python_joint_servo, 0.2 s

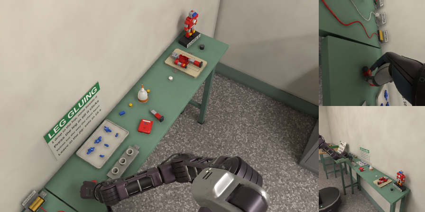R joints 31 19 -57 85 -3 -63 20, 538 -67 17, 23 -41 -88, 87 50 -1, 4, tips 13 27 104, 14 51 106, 5 37 57, -8 33 51, -18 33 46. Torso joints 731. Base. Camera 94 212 1228, 27 -51 -81, -88 -47 0
arm.servo_j([0.543, 0.333, -1.002, 1.477, -0.047, -1.094, 0.357])
arm.gripper.move(0.004)
arm.move_thumb(0.013, 0.027, 0.104)
arm.move_index(0.014, 0.051, 0.106)
arm.move_middle(0.005, 0.037, 0.057)
arm.move_ring(-0.008, 0.033, 0.051)
arm.move_little(-0.018, 0.033, 0.046)
torso.move(0.731)
base.move(0.000, 0.000, 0.000)

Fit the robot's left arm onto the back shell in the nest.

arm.servo_j([0.548, 0.344, -0.997, 1.512, -0.033, -1.122, 0.347])
arm.gripper.move(0.000)
arm.move_thumb(0.015, 0.040, 0.101)
arm.move_index(0.015, 0.038, 0.102)
arm.move_middle(0.005, 0.037, 0.055)
arm.move_ring(-0.008, 0.034, 0.050)
arm.move_little(-0.017, 0.034, 0.044)
